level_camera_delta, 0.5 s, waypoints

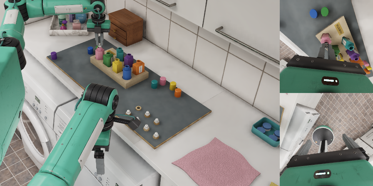R -81 796 697, 0 100 0, -3 0 -100, 110. L -174 963 1587, 1 100 0, 100 -1 -5, 11. Base. Camera 1101, 2 63 78, 100 -3 0

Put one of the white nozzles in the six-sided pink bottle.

R500500500500500500500 L500513500500500500489 B500500500
